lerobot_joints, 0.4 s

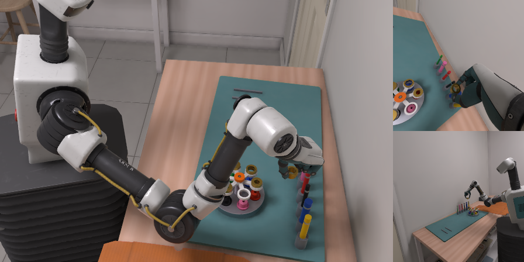R joints 64 38 103 54 -115 5, 559 -372 206, -1 6 -100, 97 25 0, 12, tips 15 28 124, 15 66 125, 6 45 63, -10 42 56, -22 42 51. Torso joints 195. Base. Camera 191 -969 970, 16 70 -69, 97 -23 0
{"j1.pos": 64.0, "j2.pos": 38.2, "j3.pos": 102.8, "j4.pos": 54.1, "j5.pos": -115.0, "j6.pos": 4.7, "grip.pos": 13, "thumb_x.pos": 15.1, "thumb_y.pos": 28.1, "thumb_z.pos": 124.3, "index_x.pos": 15.1, "index_y.pos": 65.9, "index_z.pos": 124.9, "middle_x.pos": 6.3, "middle_y.pos": 44.6, "middle_z.pos": 62.9, "ring_x.pos": -9.8, "ring_y.pos": 42.1, "ring_z.pos": 55.9, "little_x.pos": -22.0, "little_y.pos": 42.1, "little_z.pos": 50.7, "t1.pos": 194.6, "forward.pos": 0.0, "left.pos": 0.0, "turn_left.pos": 0.0}

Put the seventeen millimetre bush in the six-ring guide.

{"j1.pos": 45.0, "j2.pos": 49.7, "j3.pos": 130.6, "j4.pos": 57.5, "j5.pos": -111.0, "j6.pos": 36.5, "grip.pos": 0, "thumb_x.pos": 16.3, "thumb_y.pos": 40.6, "thumb_z.pos": 121.0, "index_x.pos": 17.0, "index_y.pos": 54.0, "index_z.pos": 121.9, "middle_x.pos": 6.3, "middle_y.pos": 44.1, "middle_z.pos": 63.3, "ring_x.pos": -9.9, "ring_y.pos": 42.3, "ring_z.pos": 55.8, "little_x.pos": -21.6, "little_y.pos": 41.7, "little_z.pos": 51.0, "t1.pos": 194.6, "forward.pos": 0.0, "left.pos": 0.0, "turn_left.pos": 0.0}
